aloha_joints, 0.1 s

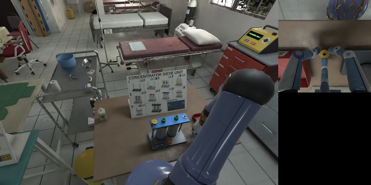R joints 54 33 6 122 -8 26 -102, 313 -290 27, 0 0 -100, 50 87 0, 24, tips 0 -21 146, 17 10 146, -18 10 146. Torso joints 581. Base. Camera 20 132 761, 71 -16 -69, -23 -97 0
[0.945, 0.575, 0.107, 2.126, -0.137, 0.449, -1.781, 0.17, 0.000, -0.021, 0.146, 0.017, 0.010, 0.146, -0.018, 0.010, 0.146, 0.581, 0.000, 0.000, 0.000]

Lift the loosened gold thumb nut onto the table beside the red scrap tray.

[0.944, 0.582, 0.105, 2.126, -0.139, 0.441, -1.781, 0.06, 0.000, -0.014, 0.143, 0.008, 0.003, 0.141, -0.011, 0.005, 0.143, 0.581, 0.000, 0.000, 0.000]
